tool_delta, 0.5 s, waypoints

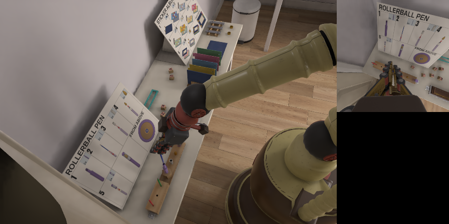R -117 723 344, -48 88 -2, -4 1 100, 2. Camera 997, -9 83 56, 99 11 0

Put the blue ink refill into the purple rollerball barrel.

R494504508499499501498
